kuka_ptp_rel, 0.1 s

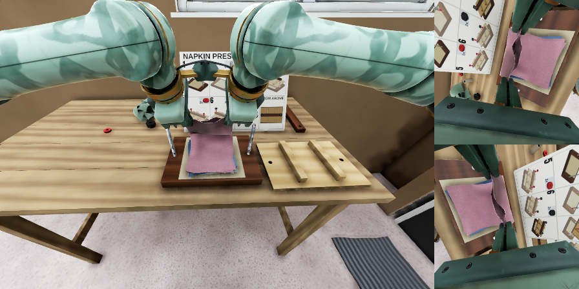R joints 127 27 -85 109 113 -103 24, 575 -51 158, 50 13 -86, 86 -1 50, 2. L joints 127 28 -85 109 113 -102 22, 574 56 158, 49 -14 -86, -87 0 -49, 2. Torso joints 145. Base. Head -3 41. Camera 245 -4 362, 75 -4 -66, -5 -100 0

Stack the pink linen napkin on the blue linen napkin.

R: PTP_REL {A1 -0.01, A2 0.37, A3 -0.96, A4 3.76, A5 -3.37, A6 -0.02, A7 3.37}
R: GRIP(0.0)
L: PTP_REL {A1 -0.20, A2 0.73, A3 -0.78, A4 4.08, A5 -3.81, A6 0.21, A7 3.36}
L: GRIP(0.0)
